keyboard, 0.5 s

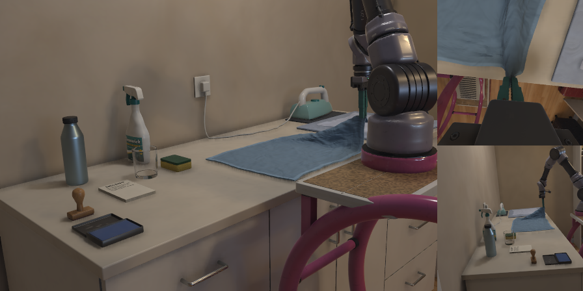R 498 321 1636, 2 100 -2, 71 -1 70, 4. Camera 456, -1 25 97, 100 4 0

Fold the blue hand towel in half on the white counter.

> a76 r38 s73 k3 l3 x4
